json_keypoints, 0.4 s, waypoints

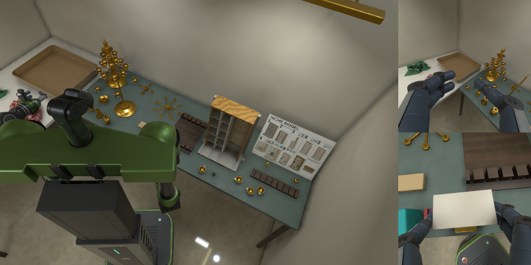R 483 -128 863, 43 -24 -87, -49 -87 0, 97, tips 0 -58 145, 12 56 146, -12 56 147. L 500 436 1297, 91 25 -35, 26 -97 0, 34, tips 0 26 145, 12 -25 147, -12 -25 146. Base. Camera -377 -296 2276, 56 -7 -83, -3 -100 6
{"right": {"points": [431.3, -98.7, 967.6, 512.1, -76.8, 863.6, 454.3, -178.7, 863.2], "thumb": [0.0, -58.0, 145.3], "index": [11.5, 56.1, 146.4], "middle": [-11.5, 56.3, 146.5]}, "left": {"points": [391.8, 406.7, 1338.5, 507.5, 410.5, 1297.0, 493.4, 462.3, 1297.2], "thumb": [0.0, 25.6, 145.2], "index": [11.5, -25.1, 146.8], "middle": [-11.5, -25.2, 146.5]}, "base": [0.0, 0.0, 0.000]}

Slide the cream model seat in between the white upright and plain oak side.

{"right": {"points": [431.9, -99.4, 985.0, 508.3, -85.3, 881.0, 459.3, -171.7, 880.7], "thumb": [0.0, -28.0, 144.2], "index": [11.5, 32.3, 146.4], "middle": [-11.5, 32.5, 146.5]}, "left": {"points": [391.8, 406.7, 1338.5, 507.5, 410.6, 1296.9, 493.4, 462.3, 1297.2], "thumb": [0.0, 25.7, 145.1], "index": [11.5, -25.2, 146.7], "middle": [-11.5, -25.3, 146.4]}, "base": [0.1, 0.2, 0.000]}
